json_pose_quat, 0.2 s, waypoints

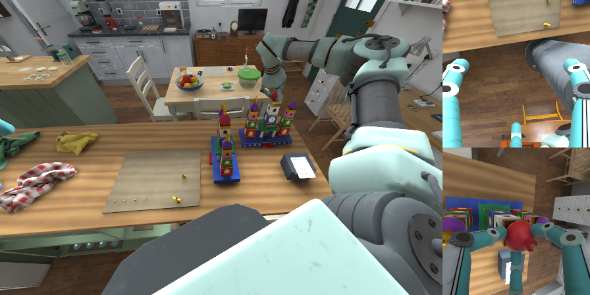R 561 -546 300, 8 -47 -88, -72 -64 28, 40, tips 0 -24 144, 27 16 146, -24 13 146. L 371 259 532, 0 0 -100, 0 -100 0, 142, tips 0 82 147, 71 -41 147, -71 -41 147. Base. Head -26 49. Camera 96 -35 671, 58 -28 -76, -44 -90 0
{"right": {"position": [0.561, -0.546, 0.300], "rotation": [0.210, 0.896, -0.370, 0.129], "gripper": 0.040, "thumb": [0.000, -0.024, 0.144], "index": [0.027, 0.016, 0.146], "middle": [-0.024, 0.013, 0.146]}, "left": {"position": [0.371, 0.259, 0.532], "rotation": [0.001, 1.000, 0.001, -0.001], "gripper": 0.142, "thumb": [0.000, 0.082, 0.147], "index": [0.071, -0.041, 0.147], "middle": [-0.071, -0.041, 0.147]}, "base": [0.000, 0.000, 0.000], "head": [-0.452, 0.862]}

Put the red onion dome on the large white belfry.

{"right": {"rotation": [0.210, 0.896, -0.369, 0.129], "gripper": 0.024, "thumb": [0.001, -0.020, 0.143], "index": [0.002, 0.007, 0.135], "middle": [-0.006, 0.013, 0.140]}, "left": {"position": [0.372, 0.259, 0.532]}, "base": [0.000, 0.001, 0.000], "head": [-0.450, 0.862]}
